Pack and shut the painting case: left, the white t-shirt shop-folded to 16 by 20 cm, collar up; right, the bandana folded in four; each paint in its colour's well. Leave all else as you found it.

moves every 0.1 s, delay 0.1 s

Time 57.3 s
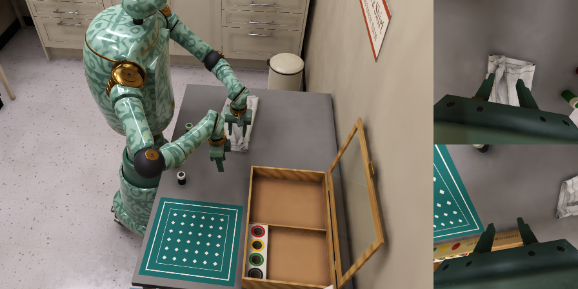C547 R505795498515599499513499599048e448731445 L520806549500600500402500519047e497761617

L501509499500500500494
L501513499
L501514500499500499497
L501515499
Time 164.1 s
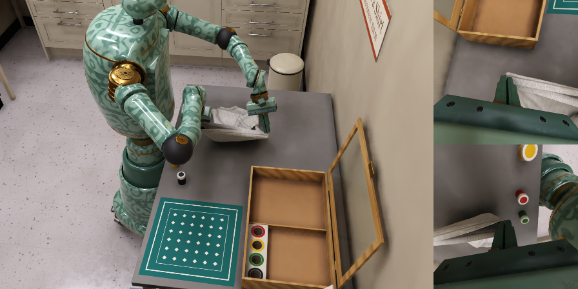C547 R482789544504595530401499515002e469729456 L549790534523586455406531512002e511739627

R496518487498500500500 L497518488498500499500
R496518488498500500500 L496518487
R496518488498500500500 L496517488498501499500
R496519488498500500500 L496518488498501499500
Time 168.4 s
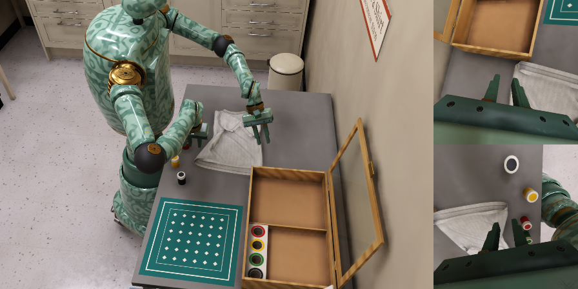C547 R479792522502598520401499516026e450726444 L545792522525586455406533511026e508741616

R500502502499501500503 L496498511502492504500
R500503502 L496498514502490505500
R499504502499501500500 L494498516502488506500
R499504502499502500500 L492498519503486507500
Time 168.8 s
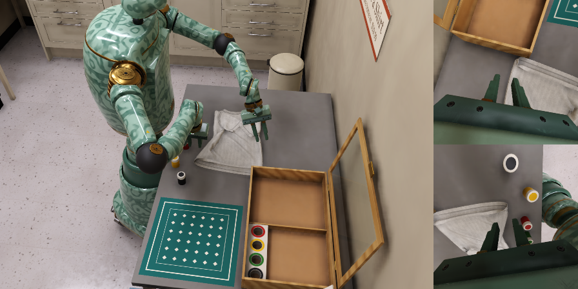C547 R479793522502598520401499516029e451726445 L544792527525588460404527500026e509740618

R499504503 L492498522503484508500
R500505503499501500500e507500503 L491498523503484508500
R500505503498502500504 L491499523504484508500
R500504503 L490500523504484509500e505491510
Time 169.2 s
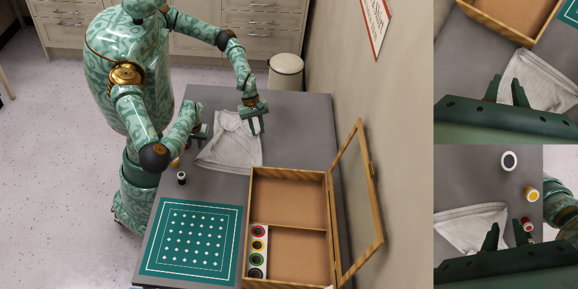C547 R479796524503598518402499519029e453727446 L540791536523592469404517479026e510739624

R499505503499501499500 L490500523504483509500
R499505502499501500500 L490499523504483509500
R499505503499502500503 L489499524503484509500
R499505503499502500500 L489499524503484508500
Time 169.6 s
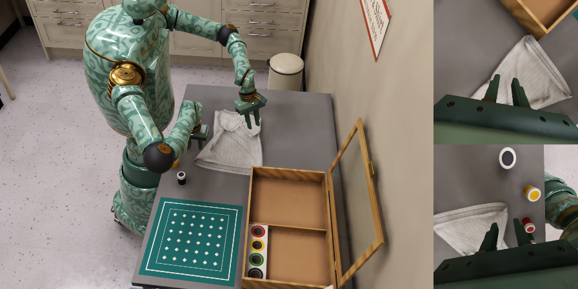C547 R479798525503599516402500521033e456729447 L536791546518596479411507456026e512735628

R499505503499501500500 L489500525503484508500
R499504503498501500500 L488501525502483506500
R499504503498502500503 L488502524502482503500
R499505503 L487504525501481502500
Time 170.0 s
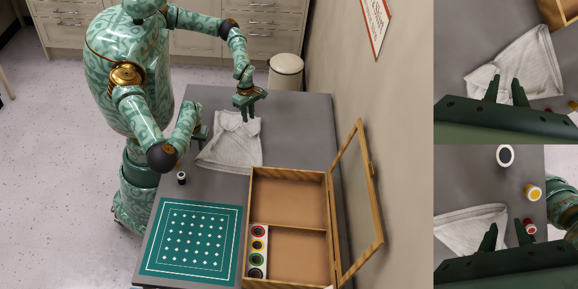C547 R479800526504599515403500523036e458731449 L531791557512598486424500435026e513733636

R499505503499501500500 L487507525501482501500
R499505503499501500500 L486509525501482501500
R499505503499502500503 L486511526501481501500
R499505503 L486512526500481501500
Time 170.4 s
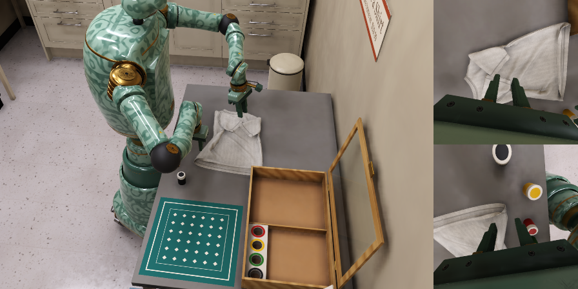C547 R478802527504599513403501525039e460732451 L526794567514599491445500416026e513732644

R500505502499501499500 L485513526500482501500
R500504502498501499500 L486513524501483501500
R499503502499501500500 L487512522501485501500
R500503502499501500500 L489510518501488501500
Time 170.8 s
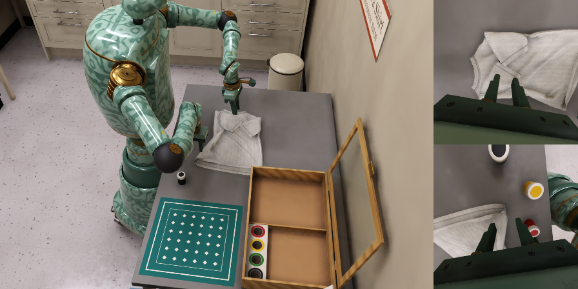C547 R478805529505599511404502527042e462734452 L520799579515599495470500405026e511733653

R500503502 L491508515500490501500
R499502501500501500500 L493507511500492501500
R499501501 L495505508500495500500
L497502504501497500500
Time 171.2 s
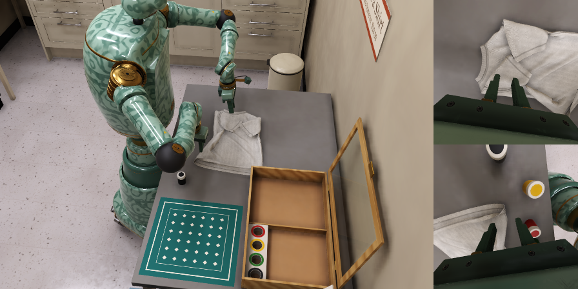C547 R478806529505599510404502529042e463735453 L516803585514599498486500401026e510735658

hold
L500499500500500500500
hold
L500500500
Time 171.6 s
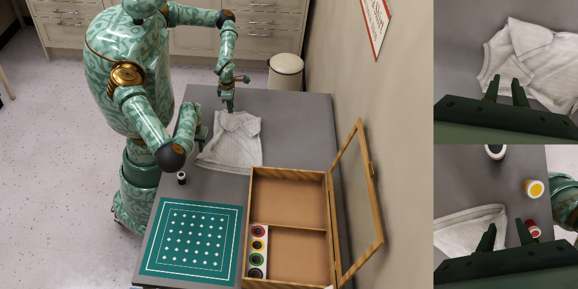C547 R478806529505599510404502529042e463735453 L515804586514599499488500401026e510735658

R500503500499500500500 L500504500
R500507499 L500508500500500501500
R500511499499501500500 L500512500500500502500
R500513499499502500500 L500514500500500502500
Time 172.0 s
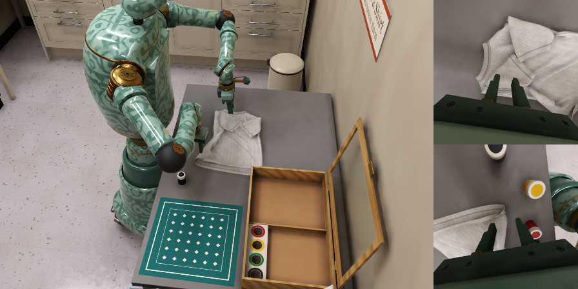C547 R478808529505599510404502529042e464736454 L515806586513599499488500401026e509736658

R500514499 L500516500500501502500
R500514498499501500500 L501516500500501502500
R500514498498501500500 L501516500500500502500
R501514498498501500500 L500516500500500502500
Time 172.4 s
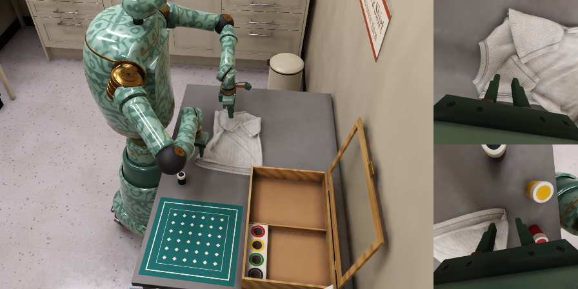C547 R479814529504600508405502531042e463740455 L516813586510599499488500401026e508740657

R500512499 L500513500500500502500
R500508499500501500500 L500509500
R500504500 L500504500
hold
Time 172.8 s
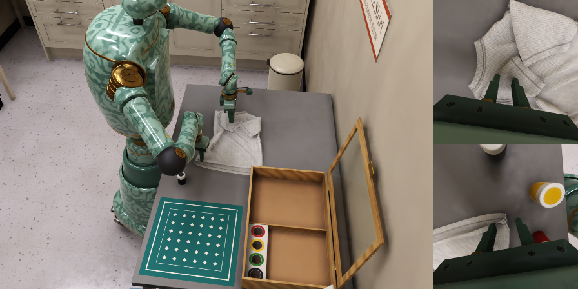C547 R479819528504600506405502532042e463742456 L516819586507600499488500401026e507743656

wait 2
L499500500
hold
R499501500 L500501500
L500502500
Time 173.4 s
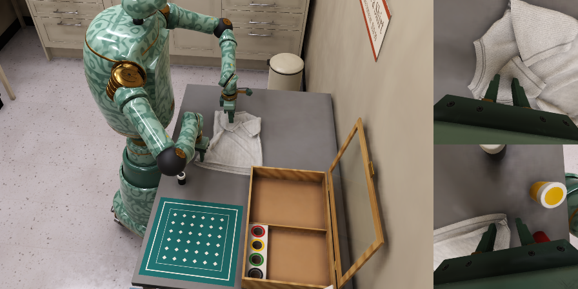C547 R479819528504600506405502532042e463743456 L516819586507600499488500401026e507744657

R500501500
R500501500 L500501500
R500502500 L500501500
L500502500
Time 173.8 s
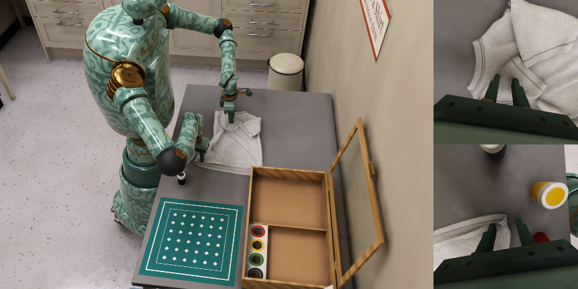C547 R479820528504600506405502532042e463743456 L516820586507600499488500401026e507744656

R499501500
R499501501 L500501500
R500501500 L500501500
R500501500
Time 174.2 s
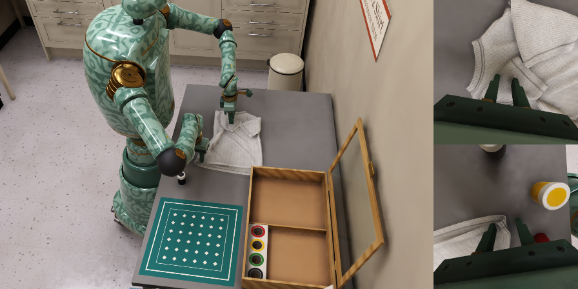C547 R479821528504600506405502532042e463743456 L516821586507600499488500401026e507745656

hold
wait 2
R500500500500500500493 L500501500500500500495
R502500499 L499501499
R503500499500500500490 L499501498500500500496
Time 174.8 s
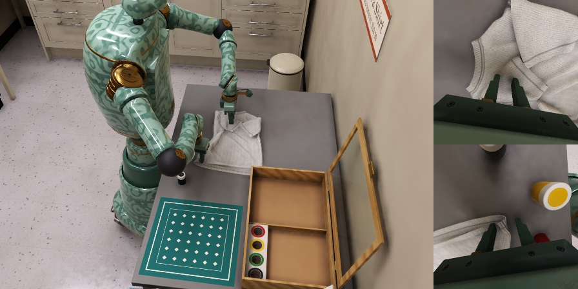C547 R479821528504600506405502532038e463743456 L516821586507600499488500401021e507745656

R504499499 L499501497
R504500499500500500493 L499501497500500500495
R504500499 L500501497
R504500499500500500492 L500501498500500500496
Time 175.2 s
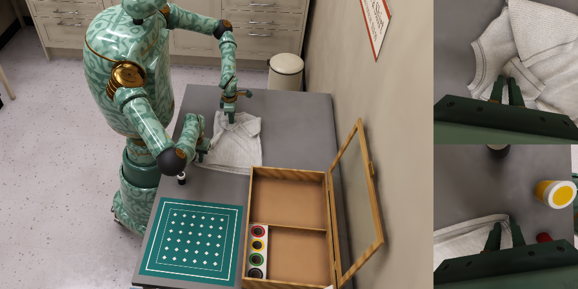C547 R481821528504600506405502532021e463743456 L516821585507600499488500401013e507745655

R504501498 L499501497
R504501498500500500495 L499501497500500500497
R504501499
R503501499500500500495 L499501498
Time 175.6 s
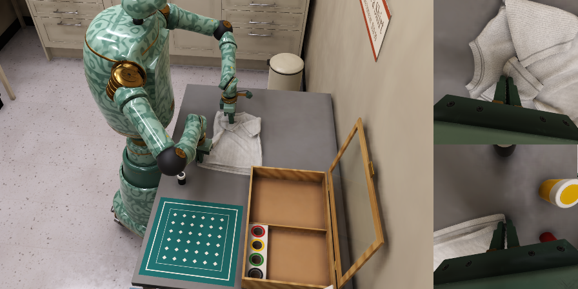C547 R482821527504600506405502532006e463743456 L516821584507600499488500401004e507745654

R502501499
hold
hold
R500502500
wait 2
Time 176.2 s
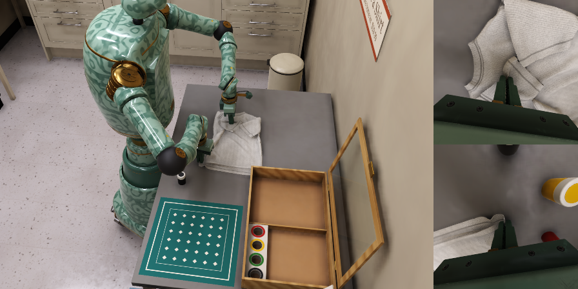C547 R483821527504600507405502532002e464742456 L516821584507600499488500401004e507745654

L500502500
hold
R501499499 L500501500
R502495499500499501500 L500500500
R504488498500498502500 L501499500500500501500
R507483497500497502500 L501497499
R510483496500496502500 L502496499
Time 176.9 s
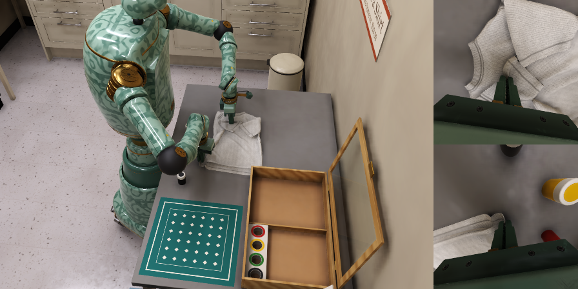C547 R484819526503600507405501531002e464741456 L516821584507600499488500401004e507745654

R512484496500496501500 L503495499500500501500
R514486495500497501500 L503495499
R515489494500497502500 L502495499
R515494494501497502500 L503495499
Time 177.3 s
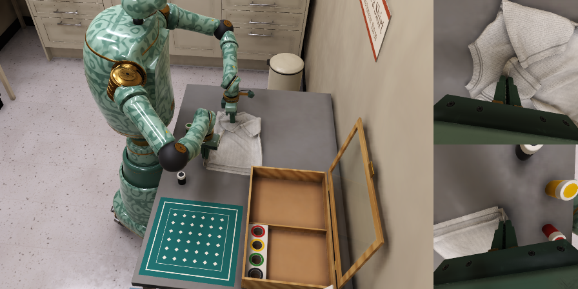C547 R490812524501600507403499526002e465735455 L517819583505600499488500401004e508744653

R515498494501497502500 L503496499500500501500
R514502494500497502500 L503497500
R513505494500496501500 L502497500500500501500
R511508495500496501500 L502498500
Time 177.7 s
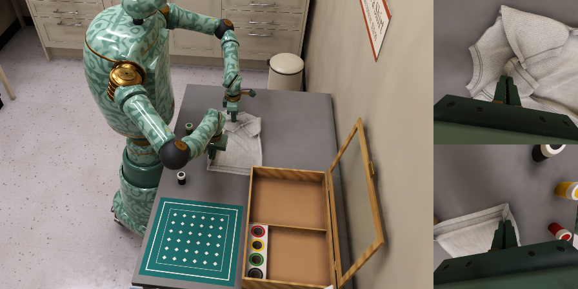C547 R496811521497600507402495521002e467734455 L518818583504600499488500401004e508743653

R508511496500497501500 L502499499
R505510498500498501500 L501500499500500501500
R503508499500498501500
hold
